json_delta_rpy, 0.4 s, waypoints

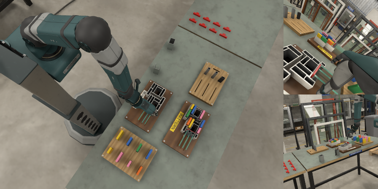R 114 -490 958, 7 -1 -100, -2 -100 0, 64, tips 15 -7 124, 17 101 125, 7 43 76. Base. Camera -140 -581 1960, 29 16 -94, 52 -85 2

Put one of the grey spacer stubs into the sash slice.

{"arm": {"position": {"x": -0.9, "y": -6.4, "z": 11.9}, "rotation": {"roll": 0.4, "pitch": 0.3, "yaw": 0.0}, "grip": 0.58, "thumb": {"thumb_x": 0.0, "thumb_y": 6.5, "thumb_z": -0.2}, "index": {"index_x": -2.3, "index_y": -13.8, "index_z": 0.3}, "middle": {"middle_x": 0.0, "middle_y": 1.0, "middle_z": -2.0}}, "base": {"forward": -0.2, "left": 0.0, "turn_left": 0.0}}
